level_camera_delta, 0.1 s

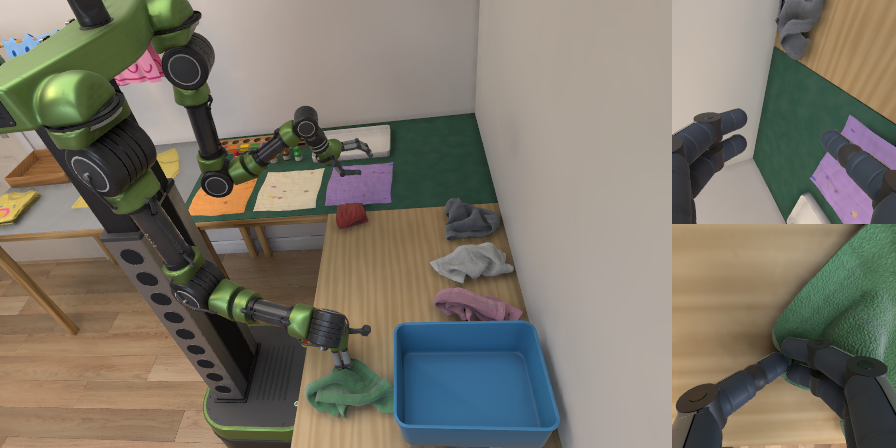R -152 1040 632, 4 100 -5, 2 -5 -100, 0, tips 0 -6 141, 12 7 144, -12 8 144. L -55 821 1197, 82 56 13, -55 83 -9, 59, tips 0 39 145, 12 -37 146, -12 -37 146. Base. Camera 1062, -11 66 74, 99 17 0

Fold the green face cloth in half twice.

R501481501500495489500t500507497i500494498m500493497 L500500500500500500501t500500500i500500500m500500500 B500500500
